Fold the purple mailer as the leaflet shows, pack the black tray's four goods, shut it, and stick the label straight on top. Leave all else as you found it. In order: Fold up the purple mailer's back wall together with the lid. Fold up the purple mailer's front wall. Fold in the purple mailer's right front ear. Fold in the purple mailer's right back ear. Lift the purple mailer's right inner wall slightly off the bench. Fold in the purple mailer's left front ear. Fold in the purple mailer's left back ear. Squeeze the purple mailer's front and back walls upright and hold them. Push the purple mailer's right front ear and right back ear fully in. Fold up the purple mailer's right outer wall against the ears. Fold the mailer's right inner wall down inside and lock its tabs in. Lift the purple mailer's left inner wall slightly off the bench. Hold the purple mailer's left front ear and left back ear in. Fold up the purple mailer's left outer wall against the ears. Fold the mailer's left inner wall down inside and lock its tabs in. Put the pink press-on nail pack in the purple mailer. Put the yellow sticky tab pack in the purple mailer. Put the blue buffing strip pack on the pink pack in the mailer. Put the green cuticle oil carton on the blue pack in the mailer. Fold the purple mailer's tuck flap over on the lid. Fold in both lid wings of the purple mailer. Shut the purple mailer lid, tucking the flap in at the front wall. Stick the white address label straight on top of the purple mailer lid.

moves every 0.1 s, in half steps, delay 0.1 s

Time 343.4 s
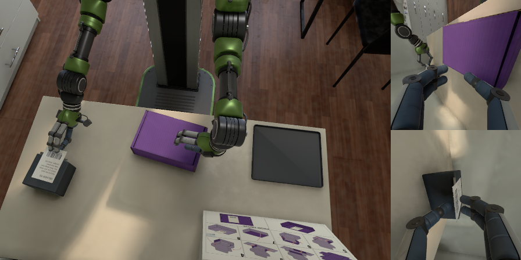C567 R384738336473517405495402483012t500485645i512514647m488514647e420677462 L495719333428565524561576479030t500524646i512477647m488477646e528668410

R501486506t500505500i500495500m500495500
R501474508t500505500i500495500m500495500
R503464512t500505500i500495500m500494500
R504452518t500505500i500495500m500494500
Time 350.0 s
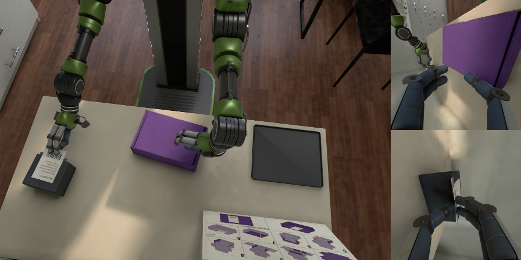C567 R383737333474517405495401484000t500494644i512506646m488506646e419677460 L495719333428565524561576479030t500524646i512477647m488477646e528668410

R502478507
R503468510
R505458516
R504446521
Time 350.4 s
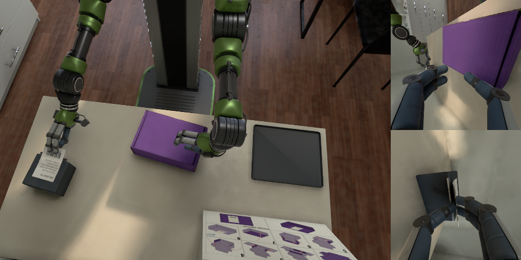C567 R384733334474517405495401483000t500495644i512506646m488506646e420677463 L495719333428565524561576479030t500524646i512477647m488477646e528668410

R508438533
R510434540
R509450534
hold
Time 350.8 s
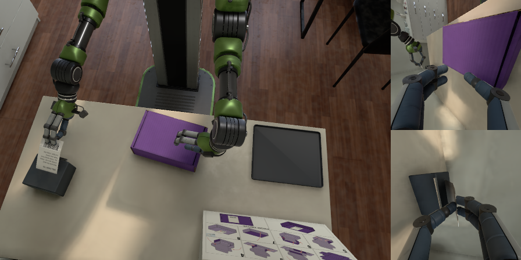C567 R385724340474518405495402483000t500495644i512506646m488506646e422676470 L495719333428565524561576479030t500524646i512477647m488477646e528668410

R503486510
hold
hold
Rt500521488
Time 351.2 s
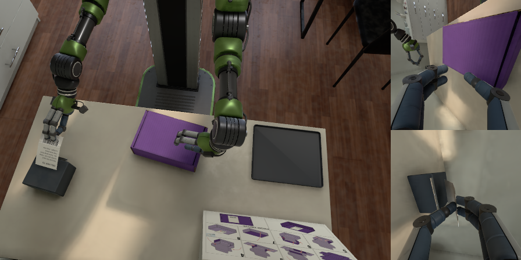C567 R386723341474517405495401483000t500495644i512506646m488506646e423676472 L495719333428565524561576479030t500524646i512477647m488477646e528668410

R508496503
R551486505
R602474511
R641472515
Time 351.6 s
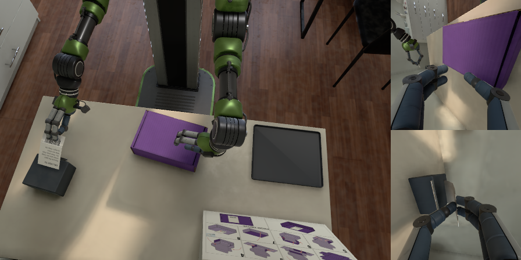C567 R392721341474517405495402483000t500495644i512506646m488506646e423676474 L494719333428565524561576479030t500524646i512477647m488477646e528668410

R660474519500498500500
R668482522500498500500
R668490525
R669496528500500500500
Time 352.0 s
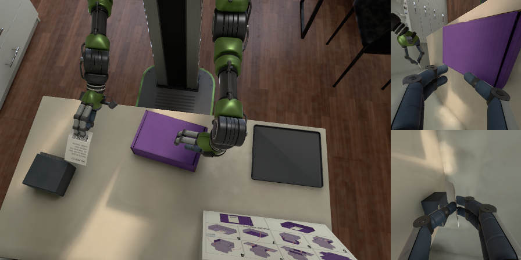C567 R417718344474518405496402483000t500495644i512506646m488506646e418675478 L495719333428565524561576479030t500524646i512477647m488477646e528668410

R670496529
R669496531
R669496534
R670496536498502499500
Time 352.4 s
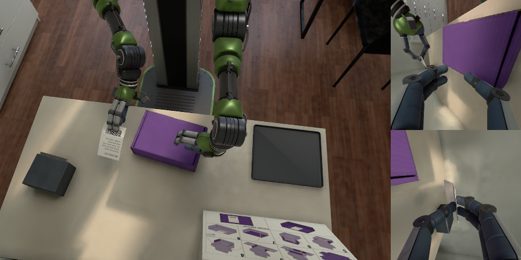C567 R444718348474518405496402483000t500495644i512506646m488506646e415676472 L495719333428565524561576479030t500524646i512477647m488477646e528668410

R667498537
R654500537498504499500
R634504535
R607506530
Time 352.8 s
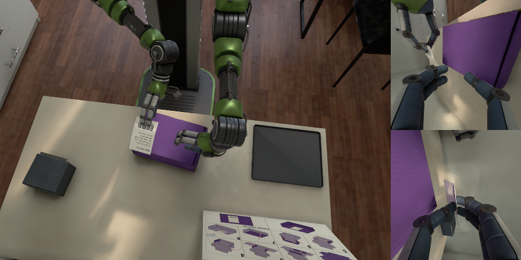C567 R469718354472517406495401484000t500495644i512506646m488506646e421677462 L495719333428565524561576479030t500524646i512477647m488477646e528668410

R581508522
R548506516
R524502508500500500500
R508502506
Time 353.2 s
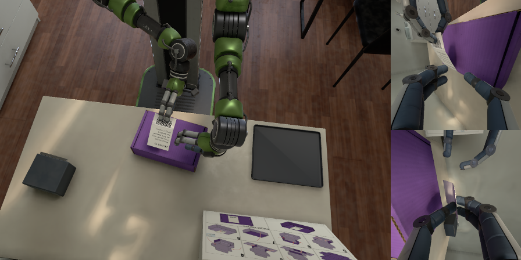C567 R479719357472517406495401484000t500495644i512506646m488506646e427676458 L495719333428565524561576479030t500524646i512477647m488477646e528668410

hold
hold
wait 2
Rt500520489i500481489m500481489
R497500500
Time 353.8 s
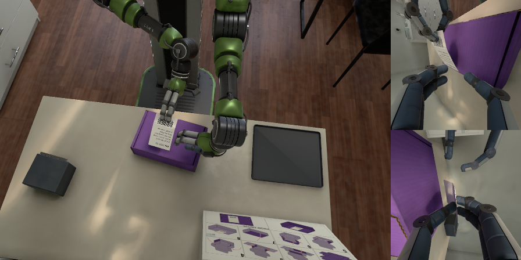C567 R479720357472517406495401484000t500494644i512506646m488506646e427676458 L495719333428565524561576479030t500524646i512477647m488477646e528668410

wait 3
R499518504
R499534504503500500500
R500540507515500496500
R501536508530500490500 L493500502500500503500
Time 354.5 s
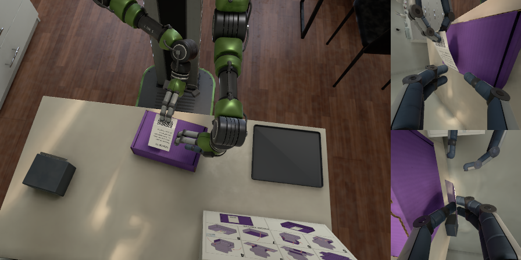C567 R479723357472518406495402483000t500494644i512506646m488506646e427676458 L495719333428565524561576479030t500524646i512477647m488477646e528668410

R500528510544500485500 L464504511504502508500
R502524511553500482500 L429508522505502514500
R502522511559500481500 L403516530505502514500
R503518510558500483500 L395526534
